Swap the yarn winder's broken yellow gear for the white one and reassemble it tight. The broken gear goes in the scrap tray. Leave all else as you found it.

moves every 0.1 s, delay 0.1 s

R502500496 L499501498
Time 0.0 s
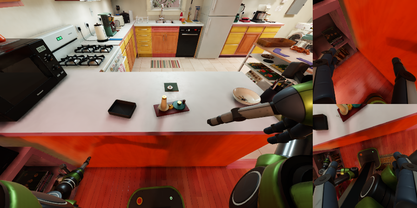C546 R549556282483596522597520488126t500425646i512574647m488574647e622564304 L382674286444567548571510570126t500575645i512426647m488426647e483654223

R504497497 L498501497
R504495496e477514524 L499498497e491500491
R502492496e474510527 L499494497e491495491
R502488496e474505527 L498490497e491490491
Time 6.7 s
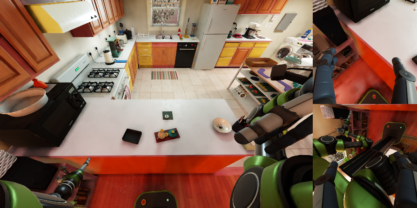C546 R545546270442574466573566519126t500425646i512574647m488574647e609598308 L383674284444568548571510570126t500575645i512426647m488426647e483653222

R517479488479474526500
R522478492478474527500
R527478498475473528500
R532479506473473529500
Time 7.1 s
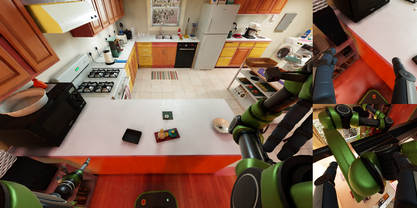C546 R551538266439542432542589517126t500425646i512574647m488574647e596618306 L383674284444568548571510570126t500575645i512426647m488426647e484653222

R537481515470473529500
R541484526468474529500
R543490537465475529500
R543497549463475529500
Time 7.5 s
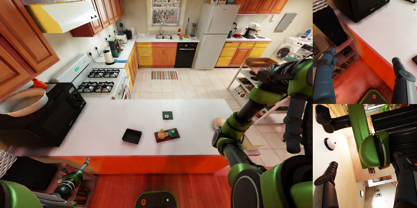C546 R565530272459493409506599489126t500425646i512574647m488574647e580637297 L383674284444568548571510570126t500575645i512426647m488426647e484653222

R541507560460476527500
R537518570458476526500
R531532579456476524500
R522546585455476522500
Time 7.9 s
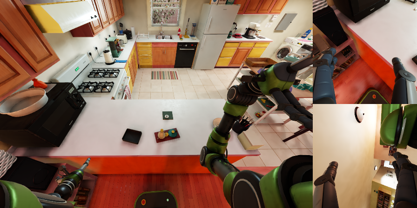C546 R580532294496441419486580442126t500425646i512574647m488574647e565653278 L383674284444568548571510570126t500575645i512426647m488426647e484653222

R512562587454475519500
R501577586453475517500
R490591582452474514500
R479605576452473512500
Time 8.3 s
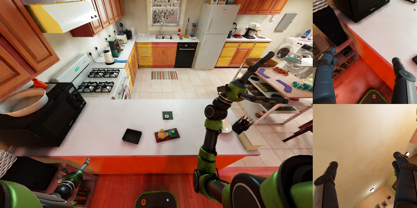C546 R585553327532411467496534406126t500425646i512574647m488574647e555662253 L383674284444568548571510570126t500575645i512426647m488426647e484653222

R469621569451469511500
R464635564449465513500
R467635556452463515500
R476619549458464518500
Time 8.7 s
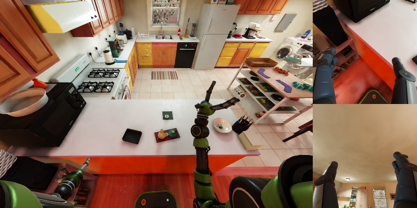C546 R574595354544418536532477408126t500425646i512574647m488574647e553663228 L383674284444568548571510570126t500575645i512426647m488426647e484654223

R490598544465469520500
R504581541469474522500
R515570537471479523500
R521562532471484523500
